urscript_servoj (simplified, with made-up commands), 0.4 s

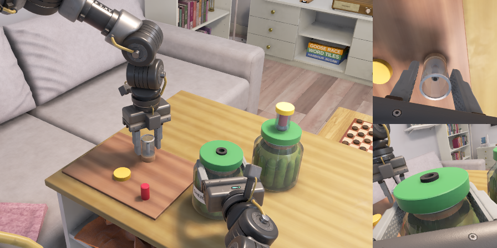R joints 52 12 -95 63 21 18 -118, 630 92 870, 42 91 1, 91 -42 0, 83. L joints 90 30 -126 75 -55 8 -137, 584 325 798, 0 0 -100, 100 -8 0, 46. Torso joints 745. Camera 132 -455 1429, 50 68 -53, 81 -58 2
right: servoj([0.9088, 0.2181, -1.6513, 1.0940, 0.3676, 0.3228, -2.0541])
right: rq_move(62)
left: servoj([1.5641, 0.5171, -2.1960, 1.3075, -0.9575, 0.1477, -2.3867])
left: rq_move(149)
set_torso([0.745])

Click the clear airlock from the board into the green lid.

right: servoj([0.9080, 0.2154, -1.6524, 1.0866, 0.3652, 0.3283, -2.0536])
right: rq_move(85)
left: servoj([1.5738, 0.5187, -2.1947, 1.3108, -0.9648, 0.1527, -2.3867])
left: rq_move(198)
